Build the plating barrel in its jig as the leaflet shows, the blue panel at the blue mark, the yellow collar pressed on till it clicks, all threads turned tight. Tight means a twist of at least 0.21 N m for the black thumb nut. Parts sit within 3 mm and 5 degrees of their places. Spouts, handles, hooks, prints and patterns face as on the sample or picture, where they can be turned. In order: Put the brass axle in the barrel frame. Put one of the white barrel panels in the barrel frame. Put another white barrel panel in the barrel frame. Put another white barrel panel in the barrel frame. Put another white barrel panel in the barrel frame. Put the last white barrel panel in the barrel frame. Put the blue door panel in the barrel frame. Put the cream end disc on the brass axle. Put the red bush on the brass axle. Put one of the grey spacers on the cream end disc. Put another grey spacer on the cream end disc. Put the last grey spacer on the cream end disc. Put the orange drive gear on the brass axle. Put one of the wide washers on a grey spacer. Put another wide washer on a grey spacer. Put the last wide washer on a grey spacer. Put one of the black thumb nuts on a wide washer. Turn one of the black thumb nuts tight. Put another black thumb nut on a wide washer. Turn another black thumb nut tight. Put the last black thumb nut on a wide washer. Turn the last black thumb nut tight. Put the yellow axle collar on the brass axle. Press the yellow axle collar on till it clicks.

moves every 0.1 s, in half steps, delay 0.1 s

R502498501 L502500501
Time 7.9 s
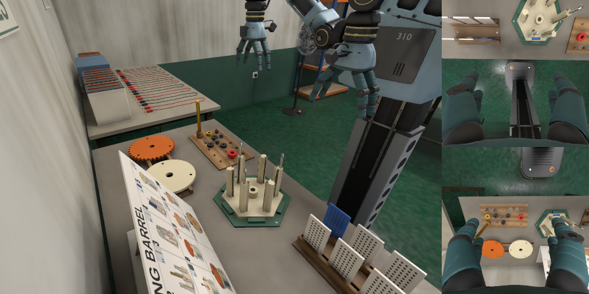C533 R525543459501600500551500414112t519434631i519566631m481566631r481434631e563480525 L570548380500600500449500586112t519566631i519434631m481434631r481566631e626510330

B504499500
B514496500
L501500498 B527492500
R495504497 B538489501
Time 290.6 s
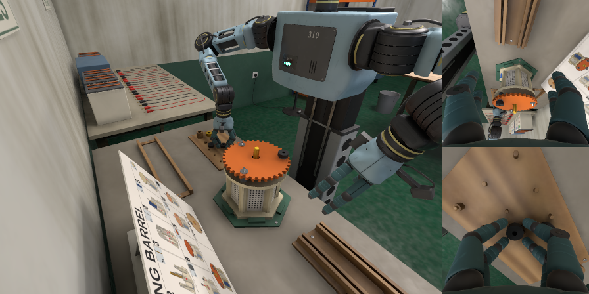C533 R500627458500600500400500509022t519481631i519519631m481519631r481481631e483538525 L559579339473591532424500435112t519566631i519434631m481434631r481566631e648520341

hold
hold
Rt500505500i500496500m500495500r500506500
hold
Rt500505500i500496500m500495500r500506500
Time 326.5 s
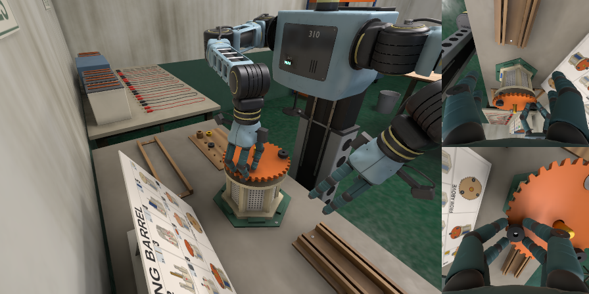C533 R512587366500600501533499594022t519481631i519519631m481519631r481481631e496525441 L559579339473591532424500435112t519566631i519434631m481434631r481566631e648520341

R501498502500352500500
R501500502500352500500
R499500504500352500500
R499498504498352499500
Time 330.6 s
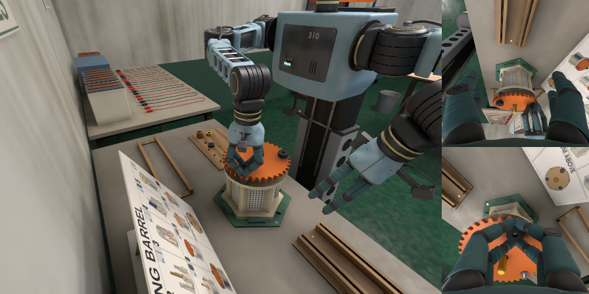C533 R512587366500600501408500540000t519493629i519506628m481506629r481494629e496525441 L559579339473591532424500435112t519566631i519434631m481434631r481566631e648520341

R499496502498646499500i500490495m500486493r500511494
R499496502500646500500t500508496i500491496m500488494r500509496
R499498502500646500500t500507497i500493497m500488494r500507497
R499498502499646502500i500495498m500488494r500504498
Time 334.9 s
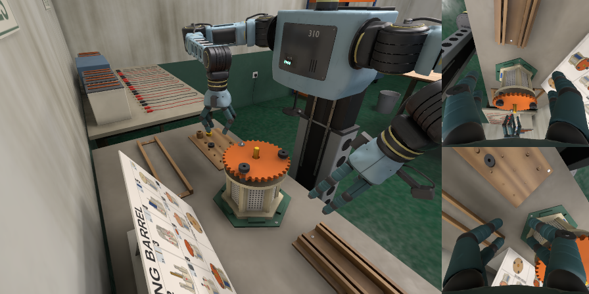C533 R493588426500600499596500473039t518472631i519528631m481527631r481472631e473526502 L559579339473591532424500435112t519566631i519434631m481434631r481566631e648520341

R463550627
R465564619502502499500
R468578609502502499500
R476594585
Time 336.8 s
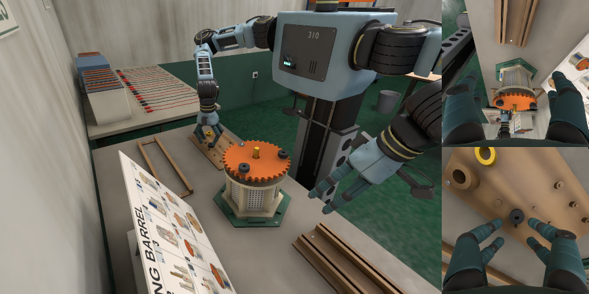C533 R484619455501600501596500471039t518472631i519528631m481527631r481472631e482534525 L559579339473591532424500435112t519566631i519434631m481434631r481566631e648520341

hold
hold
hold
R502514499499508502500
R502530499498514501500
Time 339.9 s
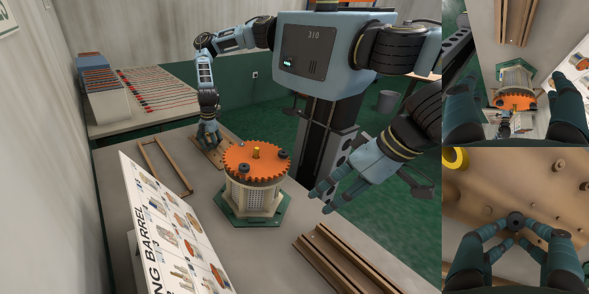C533 R484627454500600500585500447025t519480631i519521631m481514629r481489629e482538523 L559579339473591532424500435112t519566631i519434631m481434631r481566631e648520341

hold
Rt500502499i500496499
Rt501500500i500499500m500499500
Rt500498500i500502500m500502500r500498500
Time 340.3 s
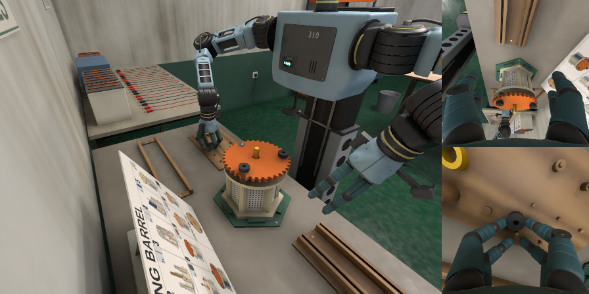C533 R484627454500600500585500447026t519480631i519522631m481514629r481488629e482538523 L559579339473591532424500435112t519566631i519434631m481434631r481566631e648520341

Rt500496500i500504500m500504500r500496500
Rt499493500i500508500m500509501r500488501
R502496501i500506500m500510501r500488501
R502484501500496500500t500497500i500502500m500508501r500490501
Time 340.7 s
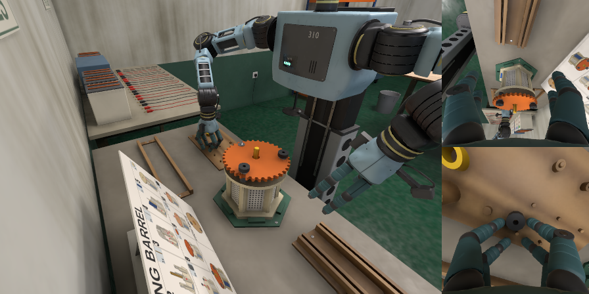C533 R484627454500600500585500447039t518473631i519528631m481522630r481478630e482538523 L559579339473591532424500435112t519566631i519434631m481434631r481566631e648520341

R501468502500488500500m500506501r500494501
R503464505500456500500
R504466507500422500500i500499500
R506474510500394500500r500498500e498474508
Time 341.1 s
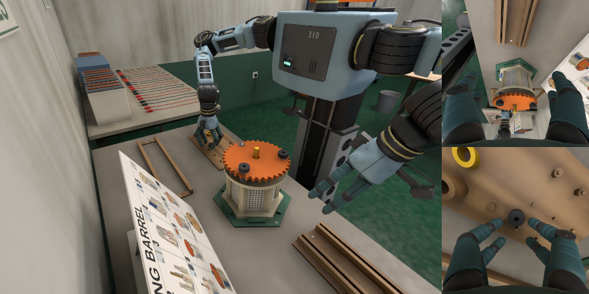C533 R484622455500600500594500465039t519473631i519528631m481526631r481474631e482536525 L559579339473591532424500435112t519566631i519434631m481434631r481566631e648520341

R508478510502382501500r500499500
R508480510502380501500
R507482512502380501500
R507484512500380500500
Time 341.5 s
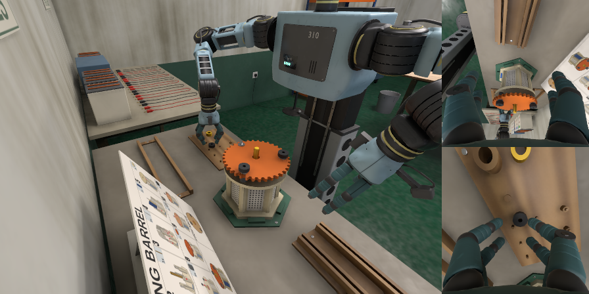C533 R485618456500600500592500539038t519473631i519527631m481527631r481473631e482532526 L559579339473591532424500435112t519566631i519434631m481434631r481566631e648520341

R507488512500380500500
R507490512500378500500
R506496510499384502500e501488504
R504508507499410502500e499494498
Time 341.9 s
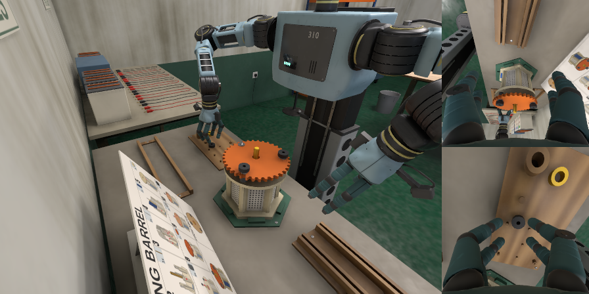C533 R486616458500600500553500585038t519473631i519527631m481527631r481473631e483530528 L559579339473591532424500435112t519566631i519434631m481434631r481566631e648520341

R503520505500440500500e496500493
R503518503500470500500e496500493
R501510502e498502493
hold
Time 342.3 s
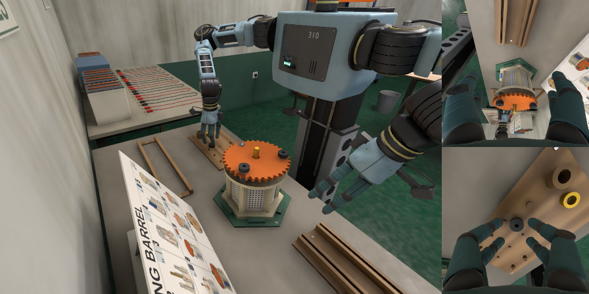C533 R487619458500600500529500596038t519473631i519527631m481527631r481473631e482530527 L559579339473591532424500435112t519566631i519434631m481434631r481566631e648520341

hold
hold
R503514503500504500500
R503530505500506500500
R503542505
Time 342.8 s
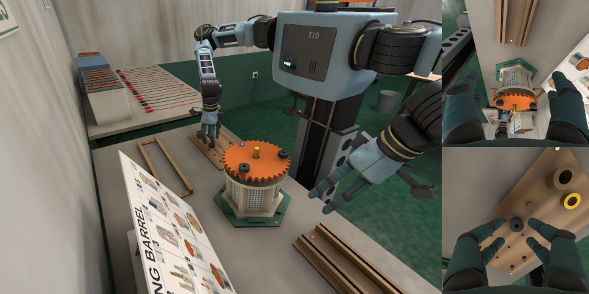C533 R487620458500600500530500595038t519473631i519527631m481527631r481473631e482531526 L559579339473591532424500435112t519566631i519434631m481434631r481566631e648520341

R503540505
R503528503
hold
hold
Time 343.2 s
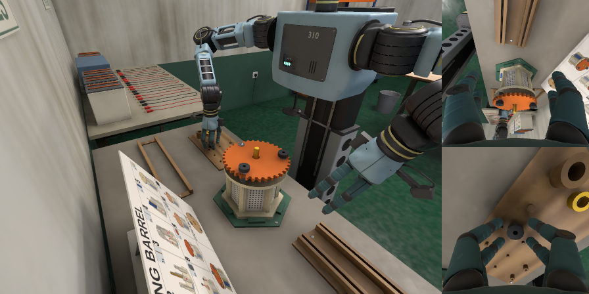C533 R487626459500600500532500595038t519473631i519527631m481527631r481473631e481533525 L559579339473591532424500435112t519566631i519434631m481434631r481566631e648520341

hold
R499500502
hold
Rt500505500i500495500m500495500r500505500
R502500501500502500500
Rt500506500i500495500m500495500r500505500
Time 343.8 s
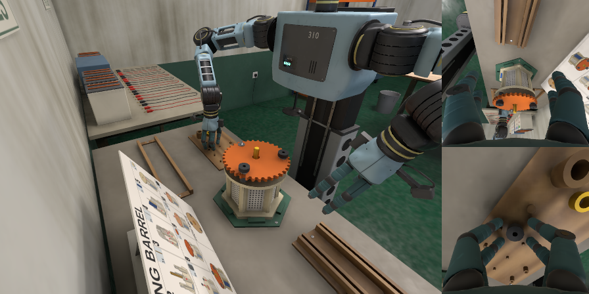C533 R487627459500600500532500595034t519475631i519525631m481525631r481475631e481533525 L559579339473591532424500435112t519566631i519434631m481434631r481566631e648520341

Rt500506500i500495500m500495500r500505500
R499498502t500506500i500495500m500495500r500505500
Rt500506500i500495500m500495500r500505500
Rt500506500i500495500m500495500r500505500
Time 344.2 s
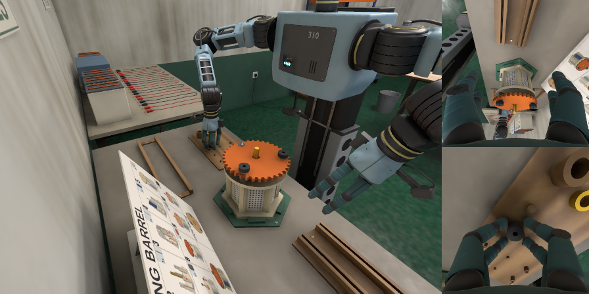C533 R487627459500600500532500595021t519482631i519520631m481519631r481481631e481533525 L559579339473591532424500435112t519566631i519434631m481434631r481566631e648520341

Rt500506500i500495500m500495500r500505500
Rt500505500i500495500m500495500r500505500
Ri500495500m500495500r500505500
R502490501500498500500t500502500i500495500m500495500r500505500
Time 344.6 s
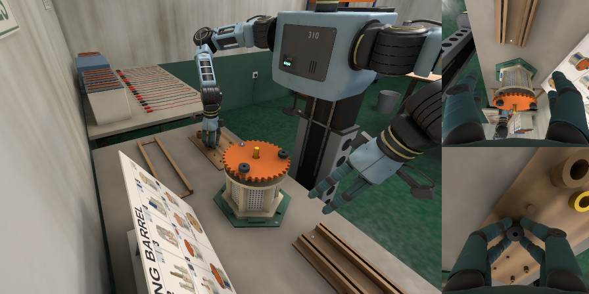C533 R487627459500600500532500595009t519489631i519514631m481513631r481486631e481533525 L559579339473591532424500435112t519566631i519434631m481434631r481566631e648520341

R502474501500496500500t500509496i500487495m500488495r500512495
R506448491500478500500t500516492i500478488m500478488r500521488
R512424476500448500500t500513493i500482490m500481490r500519490
R522412456500416500500t499506497i500491495m500489494r500511494
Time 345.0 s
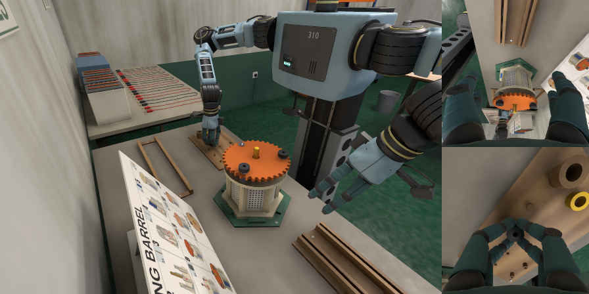C533 R487622458500600500526500597000t519495629i519507629m481506629r481493629e482531526 L559579339473591532424500435112t519566631i519434631m481434631r481566631e648520341

R530416440502392501500m500492496r500509496e472468449
R535424430502380501500t499506497i500490495m500491495r500510495e467466429
R536434427502376501500i500489494m500489495r500511495
R534440426500374500500
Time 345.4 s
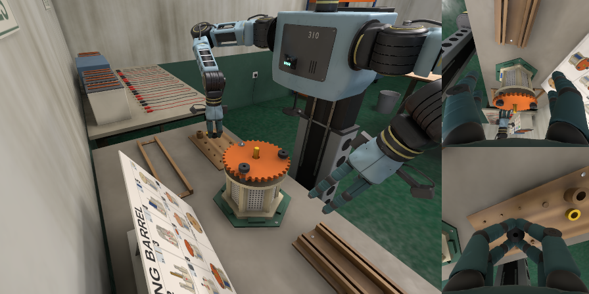C533 R492607446500600501459499591000t519495629i519507629m481506629r481493629e477526516 L559579339473591532424500435112t519566631i519434631m481434631r481566631e648520341

R535446428500374500500
R533448430500374500500t500507497
R534450432500374500500
R532450432500374500500e491472421
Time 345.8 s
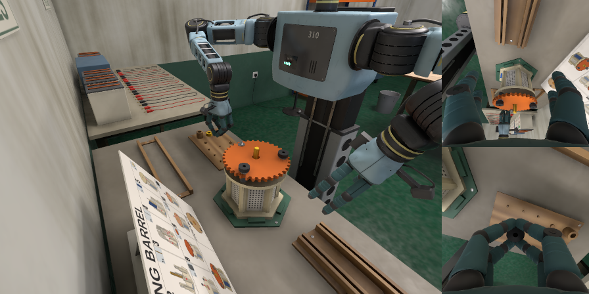C533 R497599436499600501413499549000t519495629i519507629m481506629r481493629e473522503 L559579339473591532424500435112t519566631i519434631m481434631r481566631e648520341

R532450434501374498500i500489495e494466426
R532450434501374498500t499506497m500490495r500510495
R532450434500374500500i500490495
R532450432498374499500m500491495
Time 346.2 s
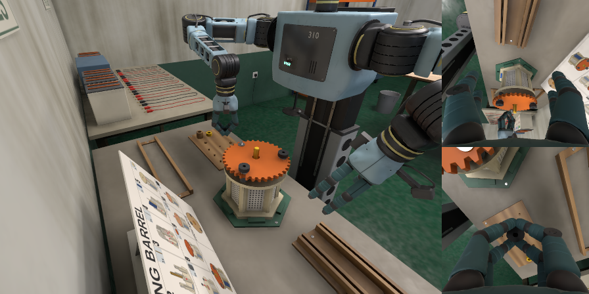C533 R502590424500600501402500479000t519495629i519507629m481506629r481493629e473516490 L559579339473591532424500435112t519566631i519434631m481434631r481566631e648520341

R533448430498374499500
R535448428500374500500
R536450427500374500500
R536460427500374500500m500490495
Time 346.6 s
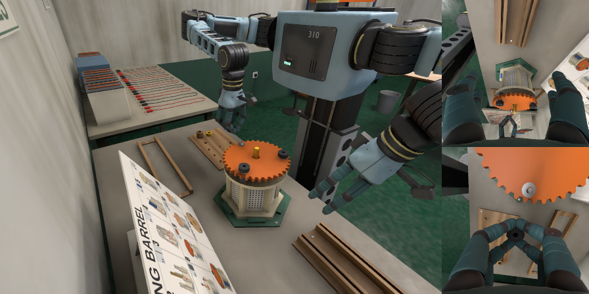C533 R507582412500600501441500419000t519495629i519507629m481506628r481493629e475514477 L559579339473591532424500435112t519566631i519434631m481434631r481566631e648520341

R535476428500374500500
R529498443500392500500
R519520466500424500500
R508528486498458499500
